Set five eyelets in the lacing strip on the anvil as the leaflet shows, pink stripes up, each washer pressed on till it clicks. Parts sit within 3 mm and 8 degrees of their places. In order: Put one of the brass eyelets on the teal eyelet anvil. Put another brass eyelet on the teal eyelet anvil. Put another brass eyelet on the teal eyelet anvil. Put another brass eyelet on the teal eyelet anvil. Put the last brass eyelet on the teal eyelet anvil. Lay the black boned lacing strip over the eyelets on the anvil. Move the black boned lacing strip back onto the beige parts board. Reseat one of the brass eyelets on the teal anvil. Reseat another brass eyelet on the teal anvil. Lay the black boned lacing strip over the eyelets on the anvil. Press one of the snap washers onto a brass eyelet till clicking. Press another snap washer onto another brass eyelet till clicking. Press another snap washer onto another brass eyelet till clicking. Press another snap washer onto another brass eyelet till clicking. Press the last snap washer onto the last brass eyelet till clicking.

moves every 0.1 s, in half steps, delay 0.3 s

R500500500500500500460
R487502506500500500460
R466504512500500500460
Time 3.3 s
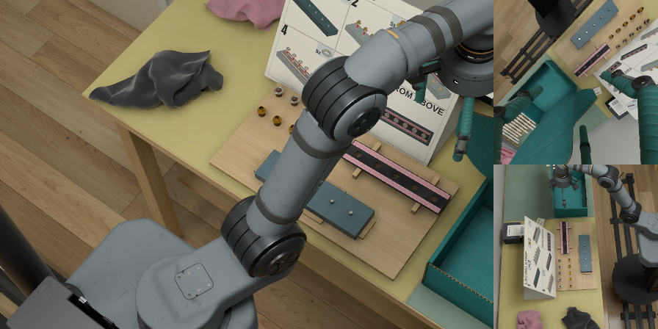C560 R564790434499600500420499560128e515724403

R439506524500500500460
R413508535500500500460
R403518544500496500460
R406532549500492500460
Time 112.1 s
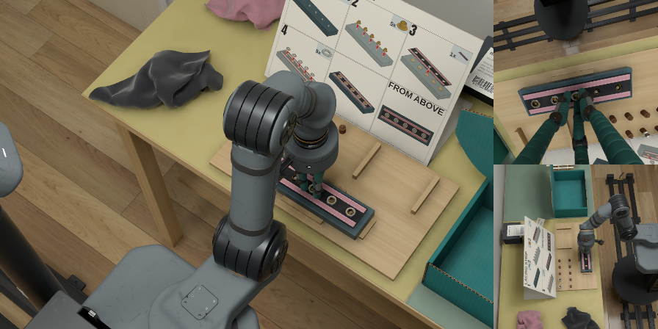C560 R504863445500600500401500512019e486744410

hold
R500506500
R500512500500500500511
hold
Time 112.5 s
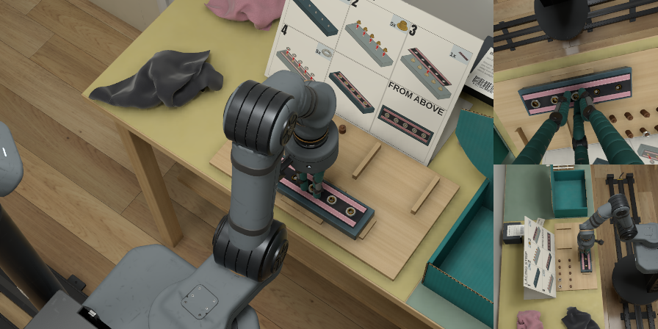C560 R504863445500600500401500512019e486744410

hold
hold
R499502503
R498490510
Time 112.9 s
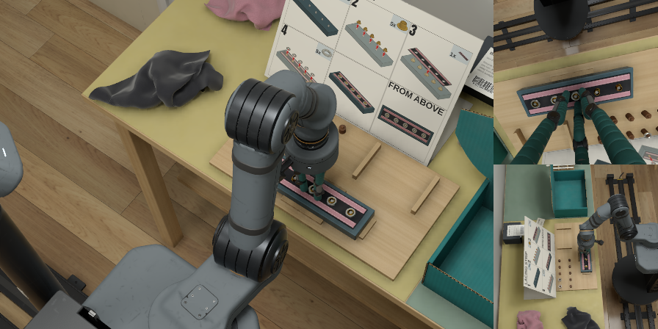C560 R504864445500600500401500512030e487744411

R496478526
R492482558
R489492585
R488500603
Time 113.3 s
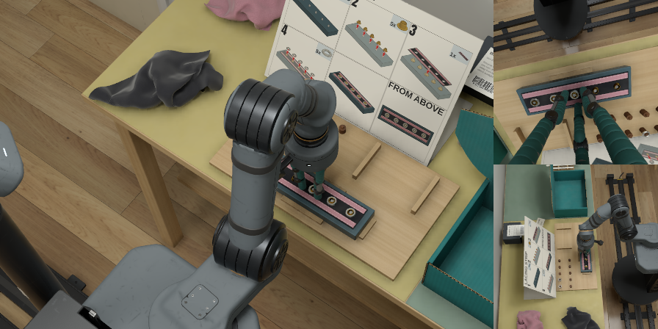C560 R504861447500600500401500512031e486744411

R488500608
R485500607
R487500606
R487500606
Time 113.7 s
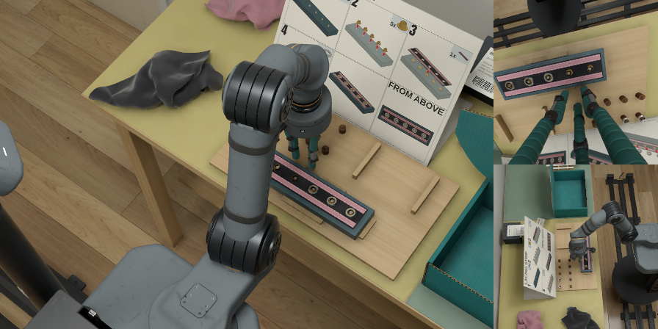C560 R501860471500600499401500512031e485749425

R486500604
R488502594
R490506578
R495514550
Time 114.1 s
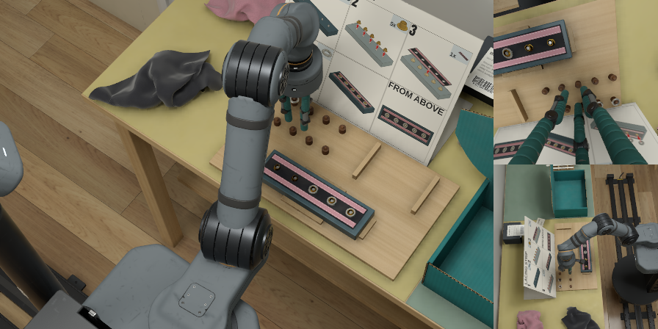C560 R498860490500600499401500512031e483758442

R498520525
R501514508
R501506502
hold
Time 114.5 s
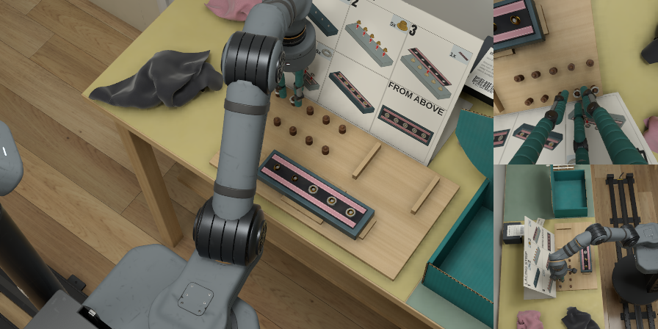C560 R496863502500600499401500512031e482765450

hold
hold
R500506500500500500496
R500514500
R500514500
